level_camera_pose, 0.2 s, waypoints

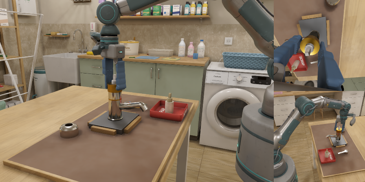R -96 197 796, 0 100 -1, -70 0 71, 52. Camera 354, 0 26 96, 100 -1 0
R476549449500600499430500571052

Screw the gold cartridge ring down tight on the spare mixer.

R476549449500600499432500573076
